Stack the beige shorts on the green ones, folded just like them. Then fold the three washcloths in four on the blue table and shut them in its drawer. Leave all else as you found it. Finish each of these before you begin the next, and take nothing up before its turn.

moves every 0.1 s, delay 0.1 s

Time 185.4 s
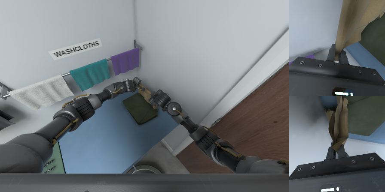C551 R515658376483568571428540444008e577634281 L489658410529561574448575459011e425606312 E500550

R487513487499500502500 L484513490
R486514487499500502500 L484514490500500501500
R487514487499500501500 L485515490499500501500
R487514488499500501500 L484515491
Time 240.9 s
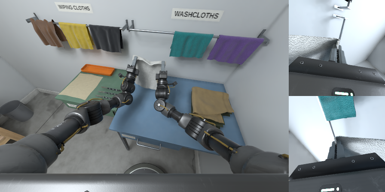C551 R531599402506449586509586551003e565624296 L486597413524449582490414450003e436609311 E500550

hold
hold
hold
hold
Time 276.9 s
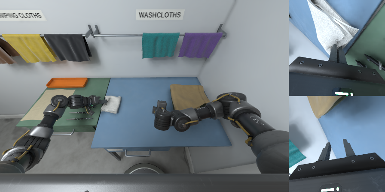C551 R525643344508562578488579439040e595597312 L425668369552569550418557507003e382621274 E500550

L504498499
L504498499500500499508
L503498499
L503497500
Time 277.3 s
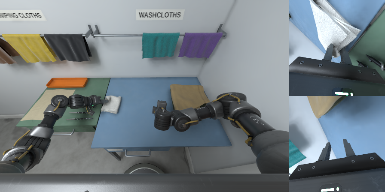C551 R525643344508562578488579439040e595597312 L426667369553569550418557507024e382621274 E500550

hold
hold
hold
L495499501
L488497501500500500503
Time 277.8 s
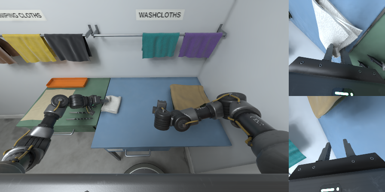C551 R525643344508562578488579439040e595597312 L427666369553569550419558507024e382622274 E500550

L480491500501500501500
L476486499502499502507
L477479497504497504500
L482475495507496507507
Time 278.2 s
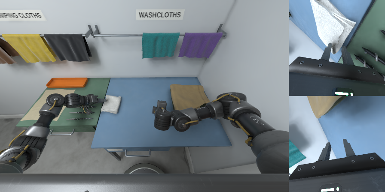C551 R525643344508562578488579439040e595597311 L421664369552569551418557507033e379619273 E500550

L490472494510497509500
L496472493512499511505
L501475493513501512500
L502477494514502513505
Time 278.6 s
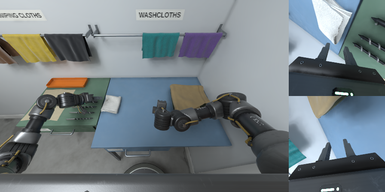C551 R525643344508562578488579439040e595597312 L416654367543567560412547510045e374619266 E500550

L504479494515503513500
L504480494515503513504
L505481493514503514500
L504482494513503515504
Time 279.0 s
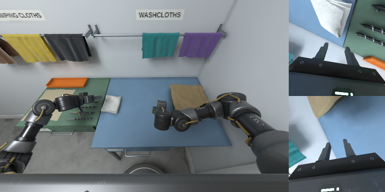C551 R525643344508562578488579439040e595597312 L417646365534561571406528520054e372620259 E500550

L505482494512502515500
L505483495512502515500
L505486495510501513500
L504489496507501510500
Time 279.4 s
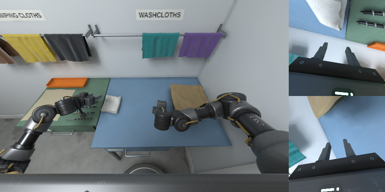C551 R525643344508562578488579439040e595597312 L418639362525555580404506526058e372622254 E500550

L502494498503500506500
L501497499502500503503
hold
hold
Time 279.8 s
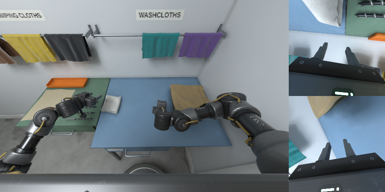C551 R525643344508562578488579439040e595597312 L419636361520552583404494526058e373623252 E500550

hold
L500500500
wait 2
R496497506499497500504 L505498505501500503500
R491493514498494499514 L510495510502500507500
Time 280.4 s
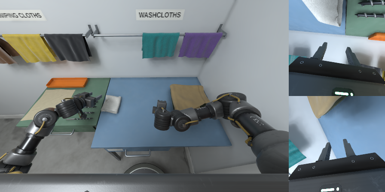C551 R524643344508562578488579439040e595597312 L419636361520551583404494526061e373624252 E500550

R486488525497490499500 L519492516503500513500
R484484531497487499507 L525490520505500517503
R485481535498486500500 L529487522507501520500
R487480535500487500504 L529486521508501520504
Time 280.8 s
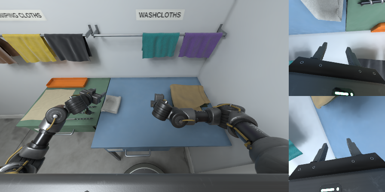C551 R519638354499565576498576435061e595607304 L427633368511550586406477526061e380627258 E500550

R491481532501490500500 L528486518508501520500
R494482530501492500500 L527487514508502519500
R498483526503494500500 L526487510509503519500
R501483523506496501500 L525487507511503519500
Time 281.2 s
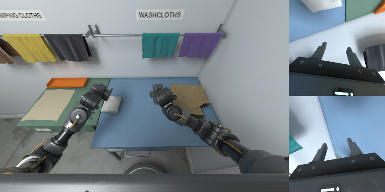C551 R516631366489566574506575434065e582627290 L437628374502543590416451525065e392632265 E500550

R506484519512499503500 L522488505513502517500
R509486516516500506500e519499497 L520488503515502516500e522504512
R512488512519501507500e529497496 L518488503516501514500e520506506
R511489510520501508500e526498493 L516490502515500513500
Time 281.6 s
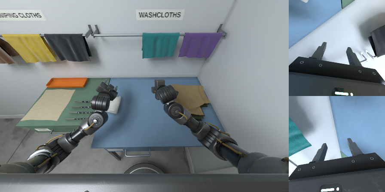C551 R518626372485553583504585447065e580630286 L446623376498527596430431518065e399632272 E500550

R510490509521501508500 L514490501515499511500
R510491508520500508500 L514491501515500511500
R509491508520500507500 L514491501515500511500
R509491508520500507500 L515491502514500511500
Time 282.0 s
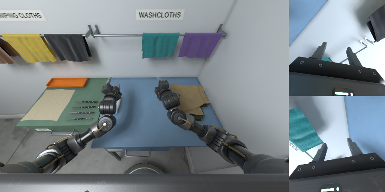C551 R522622376481528594494595470065e589630283 L451620377495507600441419503065e406635273 E500550

R506490509521500507500 L515491502514499512500
R505490510521500506500 L517490503514498513500
R503487511521500505500 L519489503514498514500
R501486512520500504500 L521488504514498515500
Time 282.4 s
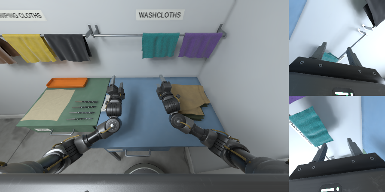C551 R525618380480501598486599497065e591632279 L458616378494488599455412487065e411636273 E500550

R500486512519501502500 L520488505514497516500
R499486513519501501500 L521489506514497517500
R499486513519502500500 L521489507513496517500
R498485513519503499500 L522488507513496517500
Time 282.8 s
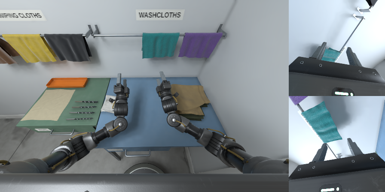C551 R525613384481476595484596521065e587633280 L465612380495469595475408469065e419636277 E500550

R498484513518504498500 L523488507512496516500
R498484513517505497500 L522488507512496516500
R497486511515504497500 L519490507510496513500
R498490508511504497500 L514493505508496510500
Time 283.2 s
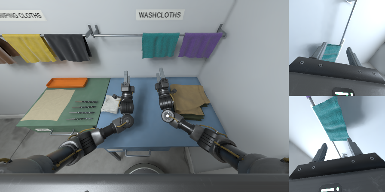C551 R524607389485455588488589544065e579632284 L474607382499453588497412453065e426634282 E500550

R499494504506503498500 L508496503504498506500
hold
hold
L500500499
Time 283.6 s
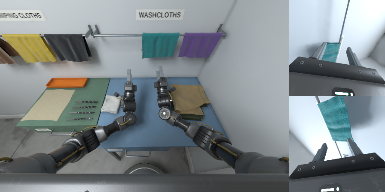C551 R524605391486448585492586551065e574631287 L477606383500449586504414449065e430633285 E500550

hold
B504500497
B516500488
B533499475
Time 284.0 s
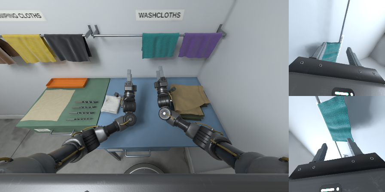C551 R524605391487448585492586551065e574631287 L477606384500449586504414449065e430633285 E500550

L501503505 B546498464
R503505507 B552498460
L503502504 B549498463
L501498498 B539499470
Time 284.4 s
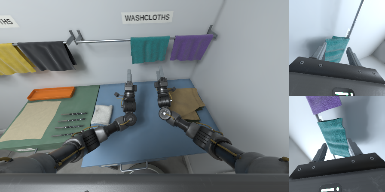C551 R524606390487449585492586550065e573631283 L477607383500449586504414449065e429633280 E500550

R499496494 B524499481
R497497495 L497497495
hold
hold
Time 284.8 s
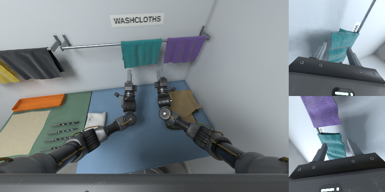C551 R524605391486449585492586551065e574631286 L477606383500449586504414449065e430633284 E500550

hold
hold
hold
hold
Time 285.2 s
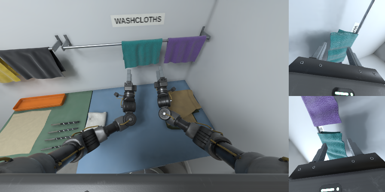C551 R523605391487449585492586551065e574631286 L476606383500449586504414449065e430633284 E500550

hold
R498498503 L498500503
R496498507 L496500509
R494495513 L494499515
